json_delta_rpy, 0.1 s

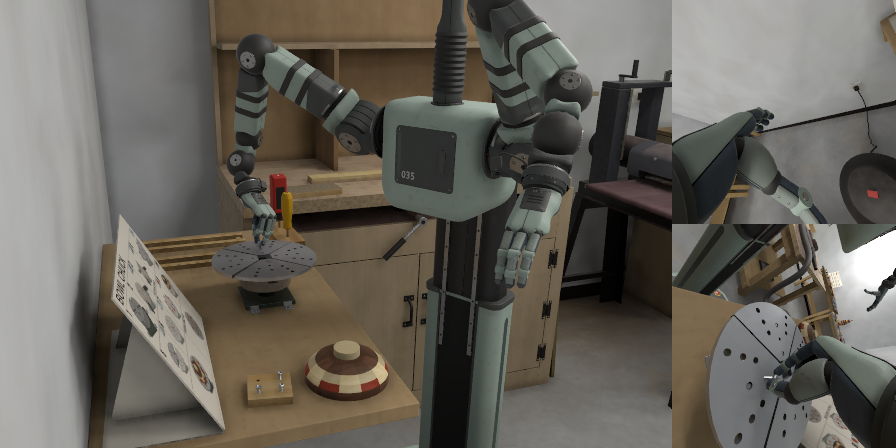R 229 -401 130, 23 1 -97, 0 100 1, 2, tips 13 28 104, 13 47 105, 5 37 58, -8 35 51. L 416 350 319, -1 1 -100, -98 -18 0, 81, tips 13 31 88, 18 -110 90, 4 -111 90, -11 -111 88. Base. Camera 1191 690 654, -71 -63 -32, -66 75 1

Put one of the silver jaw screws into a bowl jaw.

{"right": {"position": {"x": 0.3, "y": 0.0, "z": -1.3}, "grip": 0.00}}
